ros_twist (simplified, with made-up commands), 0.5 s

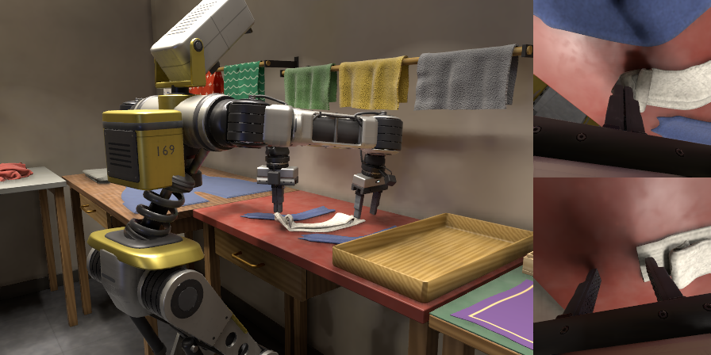R 545 -212 785, 3 17 -98, -98 20 0, 60. L 321 -56 817, 0 0 -100, 41 -91 0, 0. Base. Camera -580 -852 1130, 72 67 -18, 68 -73 -2

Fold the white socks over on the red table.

right_twist: {linear: {x: 0.000, y: 0.000, z: 0.000}, angular: {x: 0.00, y: 0.00, z: 0.00}}
right_gripper: {position: 0.060}
left_twist: {linear: {x: 0.032, y: -0.061, z: 0.033}, angular: {x: 0.00, y: 0.00, z: 0.14}}
left_gripper: {position: 0.000}
cmd_vel: {linear: {x: 0.000, y: 0.000}, angular: {z: 0.000}}
